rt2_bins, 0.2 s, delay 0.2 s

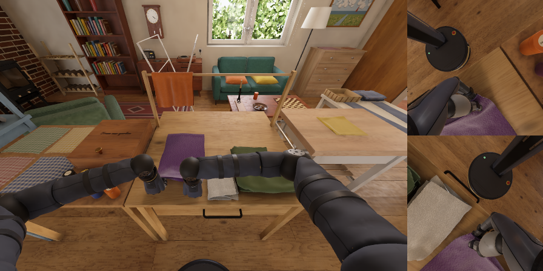R 463 31 865, 74 5 -67, -67 -5 -74, 0, tips 15 40 125, 21 51 126, 6 52 126, -12 47 122, -28 49 109. L 476 222 862, 74 5 -67, 67 4 74, 0, tips 17 -42 126, 22 -55 127, 8 -50 127, -13 -49 123, -28 -49 109. Base. Head 0 41. Camera 134 0 1438, 75 0 -66, 0 -100 0

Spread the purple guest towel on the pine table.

0 119 128 120 128 133 126 254 128 128 128 128 128 128 128 128 128 128 128 128 128 128 128 118 128 121 128 132 127 255 128 128 128 128 128 128 128 128 128 128 128 128 128 128 128 128 128 128 128 128
